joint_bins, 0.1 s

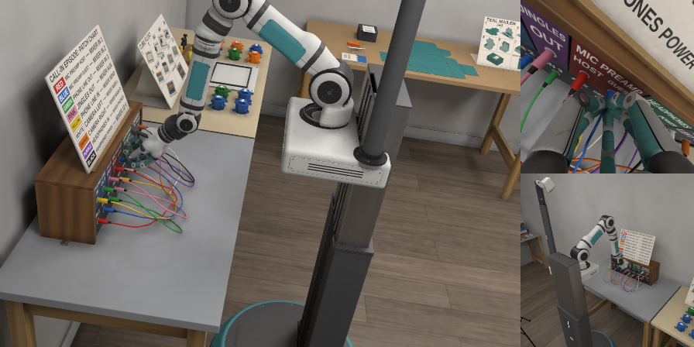R joints 6 52 120 -7 -37 110, 639 -40 144, 72 0 -70, -22 -95 -22, 5, tips 0 -10 143, 9 -3 143, 5 8 143, -6 11 145, -11 -7 145. Torso joints 908. Camera 221 1493 1169, 0 -84 -55, -99 -8 13

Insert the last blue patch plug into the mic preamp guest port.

128 127 129 128 128 128 59 128 125 128 129 127 128 129 128 128 126 130 128 126 128 128 128
